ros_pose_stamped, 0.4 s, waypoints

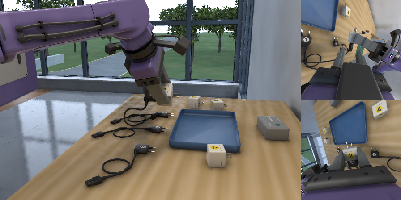R 571 -108 144, 30 53 -79, -7 -82 -57, 39. L 528 -59 156, 19 -81 -55, -5 -57 82, 38. Camera 603 -741 302, -10 96 -27, 100 10 -2
right_pose: {position: {x: 0.5706, y: -0.1077, z: 0.1436}, orientation: {x: -0.943, y: 0.078, z: -0.136, w: 0.292}}
right_gripper: {position: 0.0390}
left_pose: {position: {x: 0.5280, y: -0.0586, z: 0.1562}, orientation: {x: 0.880, y: 0.025, z: 0.097, w: 0.464}}
left_gripper: {position: 0.0381}

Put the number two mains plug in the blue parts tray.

right_pose: {position: {x: 0.5706, y: -0.1080, z: 0.1437}, orientation: {x: -0.943, y: 0.078, z: -0.135, w: 0.293}}
right_gripper: {position: 0.0290}
left_pose: {position: {x: 0.5362, y: -0.0917, z: 0.1329}, orientation: {x: 0.880, y: 0.023, z: 0.099, w: 0.464}}
